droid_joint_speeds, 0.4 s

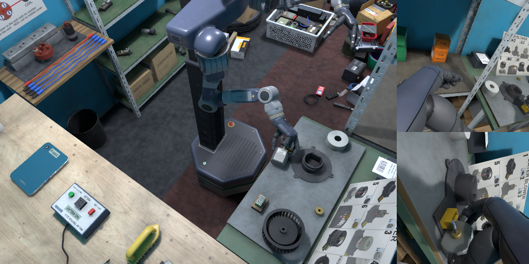R joints 42 -8 -54 119 -46 -71 -10, 426 -267 951, 10 -67 -74, 99 6 8, 55, tips 14 12 124, 24 83 125, 6 81 125, -10 40 64, -21 39 58. L joints 84 61 -65 108 105 -69 29, 437 216 1155, -7 -82 -57, -100 9 0, 96, tips 15 12 123, 21 -106 124, 4 -106 125, -13 -107 122, -28 -104 102. Torso joints 639. Base. Camera 582 -936 2060, -38 43 -82, 84 54 -10

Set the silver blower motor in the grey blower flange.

[-0.01, 0.04, -0.02, 0.04, 0.02, -0.08, -0.02, 0.60, 0.005, 0.040, -0.025, -0.003, -0.029, -0.011, -0.002, -0.027, -0.011, 0.000, 0.000, -0.007, 0.001, 0.000, -0.006, 0.00, 0.00, 0.00, 0.00, 0.00, 0.00, 0.00, 0.00, 0.000, 0.000, 0.000, 0.000, 0.000, 0.000, 0.000, 0.000, 0.000, 0.000, 0.000, 0.000, 0.000, 0.000, 0.000, 0.000, 0.000, 0.000, 0.000]
